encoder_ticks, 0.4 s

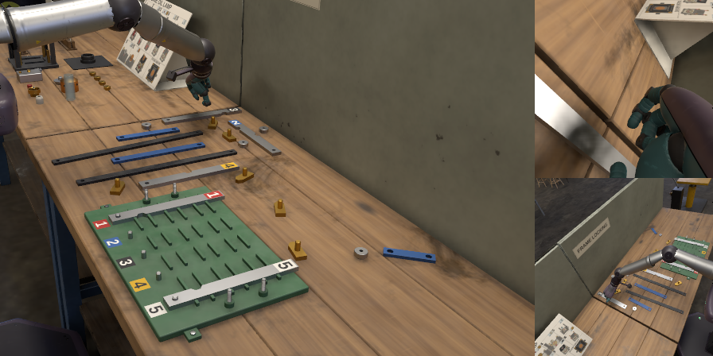R joints 0 82 36 43 3 37 -99, 742 254 48, 33 0 -94, 0 100 0, 25, tips 16 20 106, 16 75 107, 6 44 74, -10 40 66, -22 39 59. Torso joints 769. Base. Camera -24 -1387 702, 47 76 -45, 86 -51 5
2049,2986,2456,2542,2079,2471,918,25,16,20,106,16,75,107,6,44,74,-10,40,66,-22,39,59,769,0,0,2048

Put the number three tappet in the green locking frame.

2042,3001,2459,2520,2078,2472,912,25,17,20,106,17,74,107,6,44,74,-10,40,66,-22,39,59,769,0,0,2048
